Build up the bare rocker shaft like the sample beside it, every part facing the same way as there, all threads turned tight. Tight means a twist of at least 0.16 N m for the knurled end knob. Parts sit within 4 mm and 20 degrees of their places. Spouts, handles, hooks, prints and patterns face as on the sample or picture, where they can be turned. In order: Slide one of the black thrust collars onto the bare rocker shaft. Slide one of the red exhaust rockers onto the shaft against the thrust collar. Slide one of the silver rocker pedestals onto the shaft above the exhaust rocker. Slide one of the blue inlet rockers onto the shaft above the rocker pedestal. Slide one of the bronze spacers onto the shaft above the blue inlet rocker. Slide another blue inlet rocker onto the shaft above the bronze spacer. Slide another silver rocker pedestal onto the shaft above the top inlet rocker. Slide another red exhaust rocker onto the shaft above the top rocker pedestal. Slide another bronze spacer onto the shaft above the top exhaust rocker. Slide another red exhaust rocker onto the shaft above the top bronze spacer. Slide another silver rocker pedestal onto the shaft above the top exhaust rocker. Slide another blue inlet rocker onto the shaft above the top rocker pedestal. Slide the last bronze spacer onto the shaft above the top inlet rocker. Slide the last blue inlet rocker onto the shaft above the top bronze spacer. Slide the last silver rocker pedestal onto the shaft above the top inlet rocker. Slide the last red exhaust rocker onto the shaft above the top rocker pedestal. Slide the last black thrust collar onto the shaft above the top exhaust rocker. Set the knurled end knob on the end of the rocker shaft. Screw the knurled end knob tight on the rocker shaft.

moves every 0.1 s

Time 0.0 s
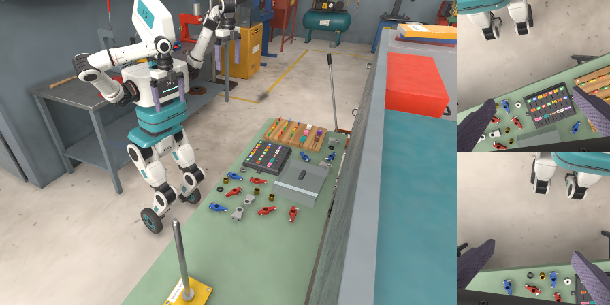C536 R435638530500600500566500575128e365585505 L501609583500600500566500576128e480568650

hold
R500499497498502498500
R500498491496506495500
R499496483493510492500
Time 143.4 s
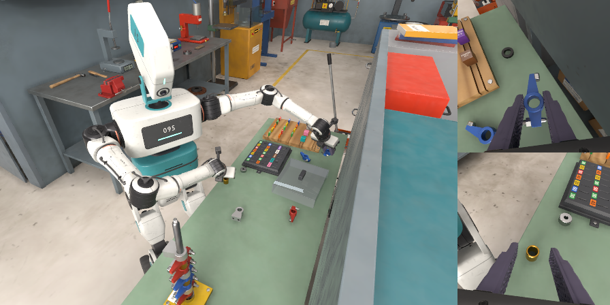C536 R496716499513572568598500481053e432652404 L634710537546581538564499423031e549638560

L466479460500518501500
L466480460500518501500
L466480459500518501500
L466480459501518501500
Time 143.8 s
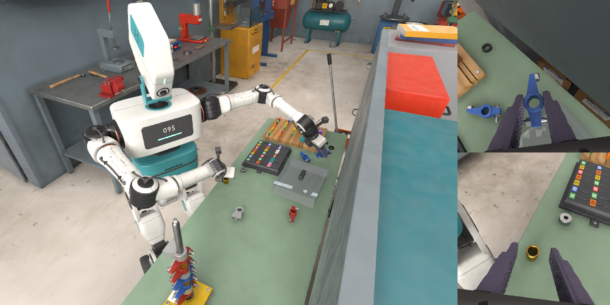C536 R496716499513572568598500481053e432652404 L619700519554581524541499409031e544640568

L465481459501518501500
L464481459500518501500
L464481459500518501500
L465481458500518501500
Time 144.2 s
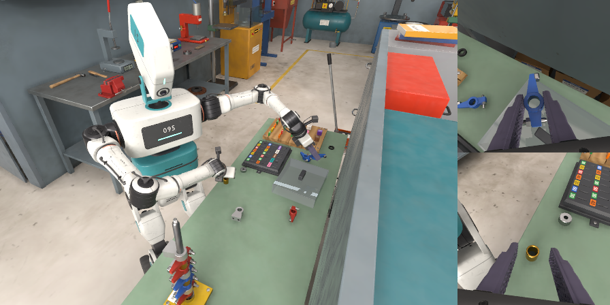C536 R496716499513572568598500481053e432652404 L604691502559580509516499401031e544640568

L464481458501518501500
L464480458500518501500
L464480458500518501500
L464480458500519501500
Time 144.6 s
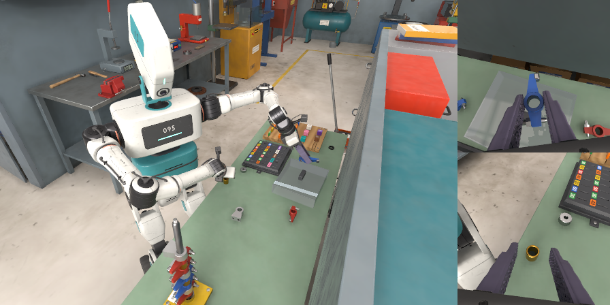C536 R496716499513572568598500481053e432652404 L588683484559581493489500401031e547637563

L464480459500519500500
L464480459500518500500
L464480459500518500500e509481475
L463480459500518500500e509480473
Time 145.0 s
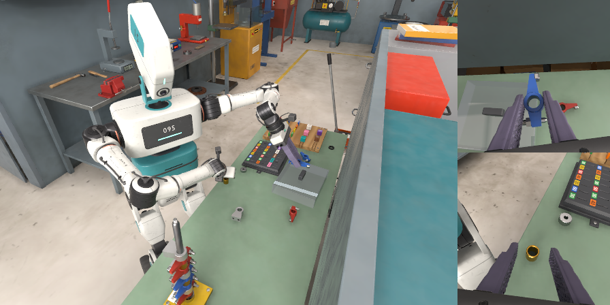C536 R496716499513572568598500481053e432652404 L572674466555581478462500408031e552631553

L463478460500518500500e508481473
L463480460500518501500e506480471
L464479459499518501500e504479471
L463480459499518500500e502478470
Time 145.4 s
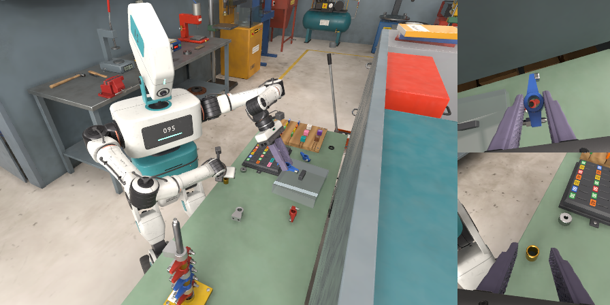C536 R496715499513572568598500481053e432652404 L556665449546581464439500421031e555622541

L463480460500518500500e501480469
L462479460500518500500e499481467
L462479460499518500500e497482468
L462479460499518500500e496483469
